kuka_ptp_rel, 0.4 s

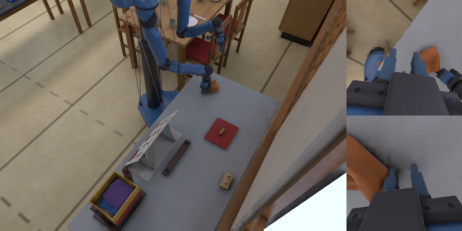R joints -30 8 80 -3 -90 30, 429 -24 25, 0 -5 -100, 1 -100 5, 27. L joints 8 -9 138 3 -109 24, 403 251 242, 34 0 -94, 48 -86 17, 31. Torso joints 784. Base. Camera 957 -1233 1531, -33 48 -82, 83 56 0

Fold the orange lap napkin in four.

R: PTP_REL {A1 -0.04, A2 0.20, A3 -1.19, A4 0.00, A5 0.99, A6 0.08}
